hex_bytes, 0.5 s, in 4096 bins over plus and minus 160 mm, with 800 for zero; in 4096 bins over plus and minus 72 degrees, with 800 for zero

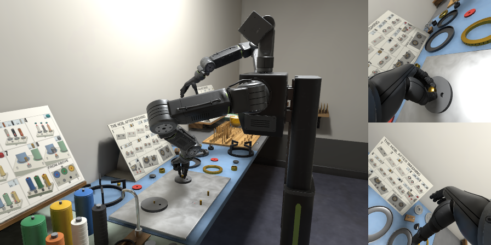R 33 187 1557, 0 100 0, -93 0 36, 81, tips 13 -10 103, 18 89 104, 3 89 105, -11 90 102, -24 88 86. L -5 518 1214, -1 100 0, 45 0 -89, 8, tips 13 -28 104, 20 -48 105, 5 -49 105, -8 -34 52, -17 -32 47. Base. Camera 555, 0 21 98, 100 0 0

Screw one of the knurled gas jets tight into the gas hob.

8068058008008008000008008008008008008008008008008008008008008008007FD8038018077FADD3FFF8077BC7DE7FA8127F07F78287EB7FA8027E47FA7F97E5800800800
